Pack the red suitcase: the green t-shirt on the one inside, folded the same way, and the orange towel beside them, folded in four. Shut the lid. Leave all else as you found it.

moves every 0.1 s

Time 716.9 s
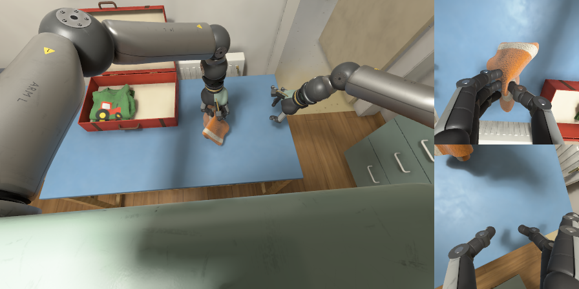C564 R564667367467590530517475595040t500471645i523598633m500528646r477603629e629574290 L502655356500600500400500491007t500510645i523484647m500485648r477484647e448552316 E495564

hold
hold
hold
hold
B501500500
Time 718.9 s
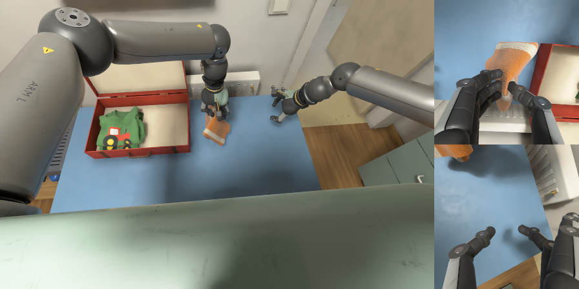C564 R564666368467590530517474595040t500471645i523598633m500528646r477603629e629574290 L502655356500600500400500491007t500510645i523484647m500485648r477484647e448552317 E495564

hold
hold
hold
hold
hold
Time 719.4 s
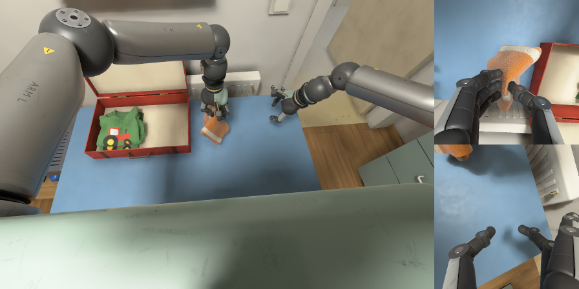C564 R564667367467590530517475595040t500471645i523598633m500528646r477603629e629574290 L503655356500600500400500491007t500510645i523484647m500485648r477484647e448552316 E495564

hold
hold
hold
hold
hold
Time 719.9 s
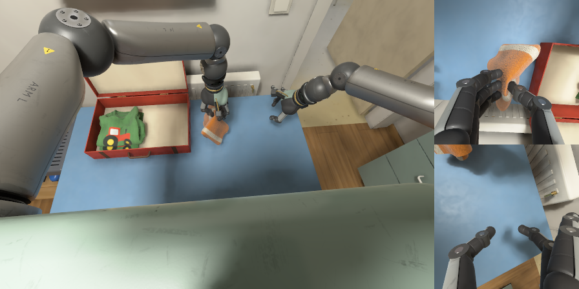C564 R564667367467590530517475595040t500471645i523598633m500528646r477603629e629574290 L502655356500600500400500491007t500510645i523484647m500485648r477484647e448552316 E495564

hold
hold
hold
hold
hold
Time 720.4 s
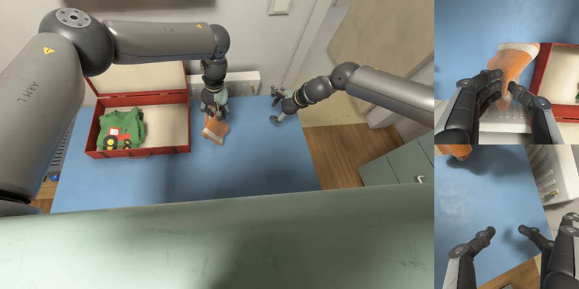C564 R564667367467590530517475595040t500471645i523598633m500528646r477603629e629574290 L502655356500600500400500491007t500510645i523484647m500485648r477484647e448552316 E495564

hold
hold
hold
hold
hold
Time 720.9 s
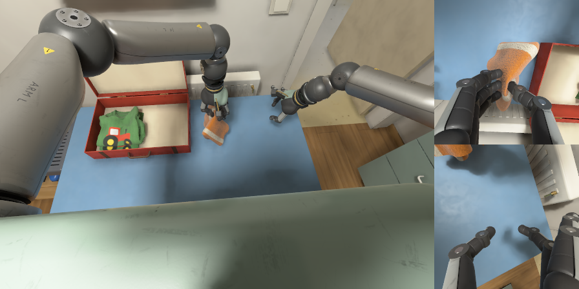C564 R564667368467590530517475595040t500471645i523598633m500528646r477603629e629574290 L502655356500600500400500491007t500510645i523484647m500485648r477484647e448552316 E495564

hold
hold
hold
hold
hold
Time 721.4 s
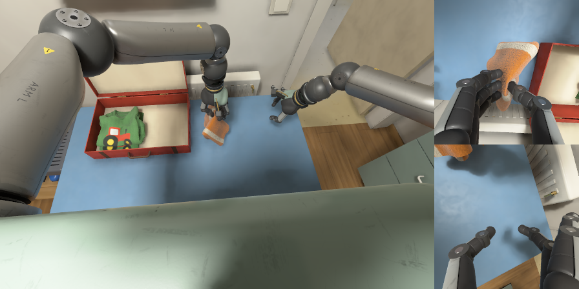C564 R564667368467590530517475595040t500471645i523598633m500528646r477603629e629574290 L502655356500600500400500491007t500510645i523484647m500485648r477484647e448552316 E495564

hold
hold
hold
hold
hold
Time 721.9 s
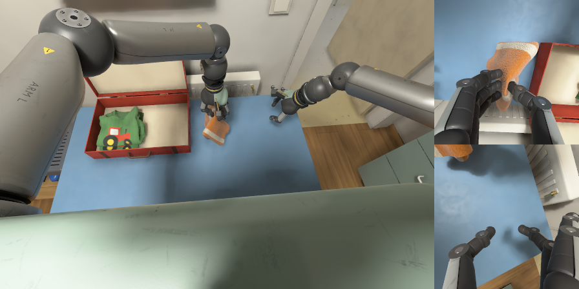C564 R564667368467590530517475595040t500471645i523598633m500528646r477603629e629574290 L502655356500600500400500491007t500510645i523484647m500485648r477484647e448552316 E495564

hold
hold
hold
hold
hold
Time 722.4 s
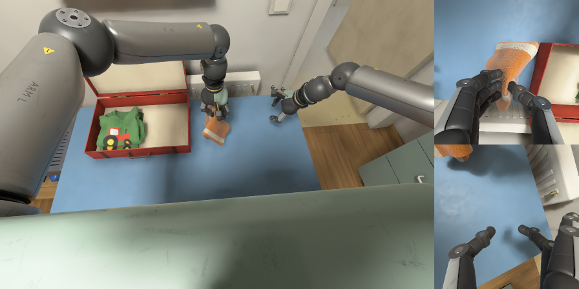C564 R564667368467590530517475595040t500471645i523598633m500528646r477603629e629574290 L502655356500600500400500491007t500510645i523484647m500485648r477484647e448552316 E495564

hold
hold
hold
hold
hold
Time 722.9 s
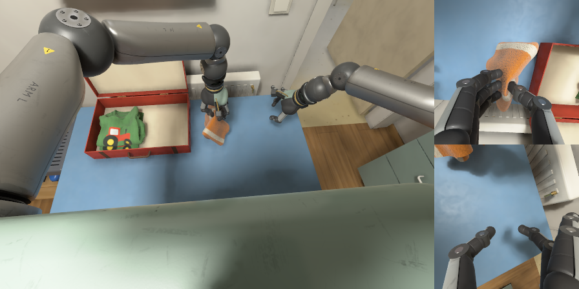C564 R564667368467590530517475595040t500471645i523598633m500528646r477603629e629574290 L502655356500600500400500491007t500510645i523484647m500485648r477484647e448552316 E495564

hold
hold
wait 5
L498492500
L497484502501500500500
L496479503
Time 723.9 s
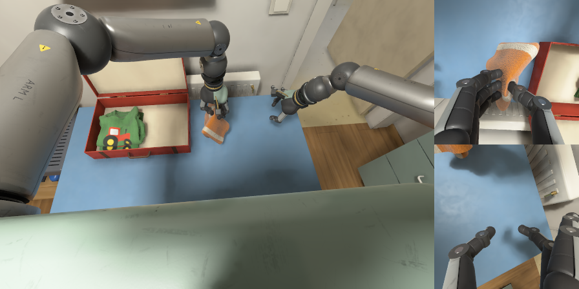C564 R564667367467590530517475595040t500471645i523598633m500528646r477603629e629574290 L502652357500600500400500491007t500510645i523484647m500485648r477484647e447550316 E495564

L494478503502500500500
L492477503
L491477503502500500500
L490478504
L488480504502499500500e493483499
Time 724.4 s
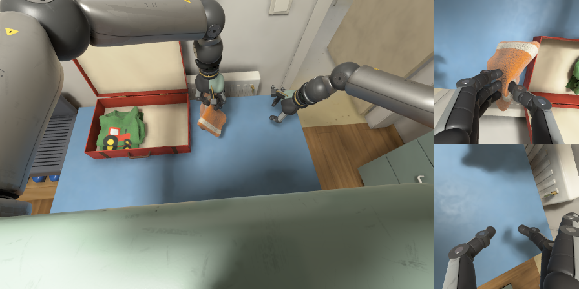C564 R564667368467590530517475595040t500471645i523598633m500528646r477603629e629574290 L498641359500600504400500492007t500510645i523484647m500485648r477484647e442543316 E495564

L487483504e493479498
L484486504501500500500m500510497e491484498
L480489504
L475490504500500499500
L470491504500500498500
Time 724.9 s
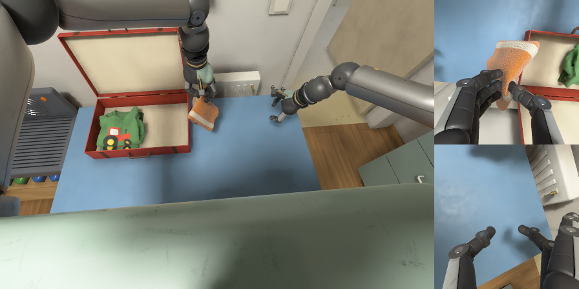C564 R564667368467590530517475595040t500471645i523598633m500528646r477603629e629574290 L489634362500600505400501491007t500509645i523484647m500484648r477484647e434536315 E495564

L467491504500500498500
L465492504500500498500
L463493504
L464495503501500499500e475496492
L465497503501500498500e477497492
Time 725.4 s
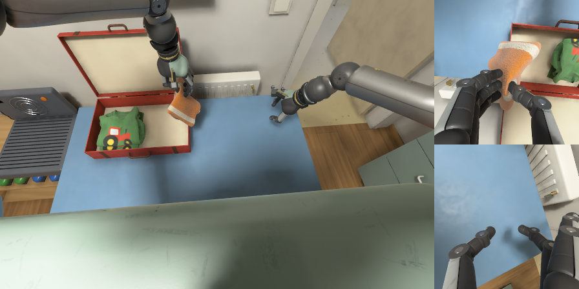C564 R565667367467590530517475595040t500471645i523598633m500528646r477603629e629574290 L471630365504600506400504491007t500509645i523484647m500484649r477484647e419533311 E495564

L464500502500500497500e475501491
L462502502500500497500e473507490
L462505502500500497500
L463507501500500497500
L467508501501500497500
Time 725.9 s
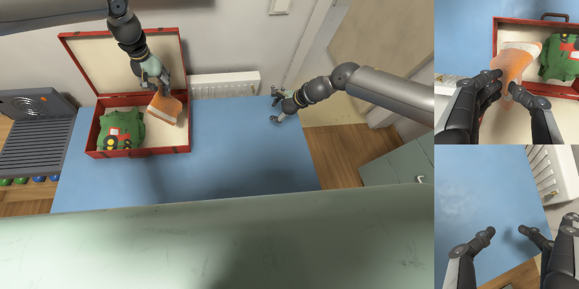C564 R565667368468590530517475595040t500471645i523598633m500528646r477603629e629574290 L452632367509599506401510491007t500509644i523484647m500484649r477484647e404535305 E495564

L474509501501500497500m500510497
L483510500
L490511499500500498500
L496513499500500498500
L498517499500500498500
